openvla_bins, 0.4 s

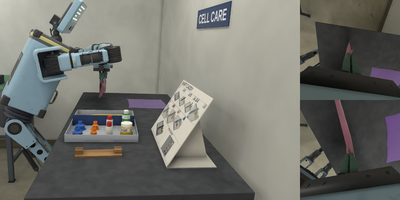R -343 -133 1926, -5 97 22, 100 4 7, 2. L -351 -181 2131, -5 98 21, 100 4 5, 2. Base. Camera 462, 5 -97 -22

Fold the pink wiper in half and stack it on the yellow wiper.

129 104 123 128 128 128 7 129 104 123 128 128 128 7 128 128 128
